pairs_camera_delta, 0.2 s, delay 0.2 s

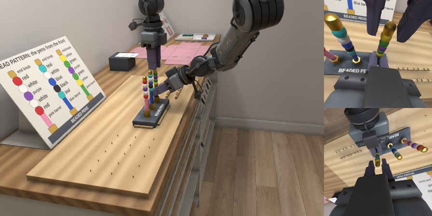R -27 -154 1077, 4 91 42, -41 40 -82, 24. L -22 -63 1120, -78 37 51, 35 -40 84, 10. Base. Camera 502, -4 -91 -42

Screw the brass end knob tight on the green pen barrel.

R: position x=+1 y=+0 z=+0 rotation rx=-1.7 ry=-44.1 rz=-20.6 | L: position x=+1 y=+0 z=+0 rotation rx=+0.0 ry=+0.1 rz=-0.1 grip=-10 | base forward=+0 left=+0 turn_left=+0.0
